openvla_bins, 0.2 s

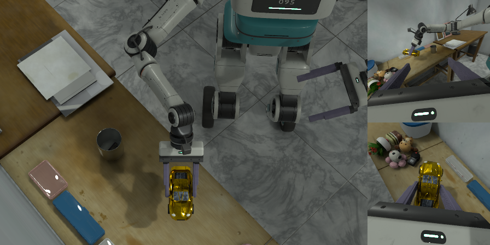R -9 214 1652, -1 90 43, -100 0 -2, 72. L 372 -74 1629, -94 27 20, -16 -89 44, 128. Camera 1732, 0 -44 -90

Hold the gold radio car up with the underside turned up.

134 117 121 116 104 93 123 118 137 126 143 126 125 175
